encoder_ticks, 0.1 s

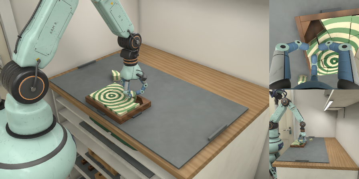R joints 2 27 117 -6 33 -141, 417 -34 929, -5 -6 -100, -81 59 0, 31, tips 0 -24 132, 19 10 132, -21 13 132. Torso joints 313. Base. Camera -273 -810 1592, 57 63 -52, 73 -68 -3
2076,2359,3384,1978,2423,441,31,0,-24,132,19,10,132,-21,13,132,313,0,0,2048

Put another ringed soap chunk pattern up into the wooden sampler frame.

2076,2351,3383,1979,2432,439,35,0,-27,132,22,12,132,-24,14,132,313,0,0,2048
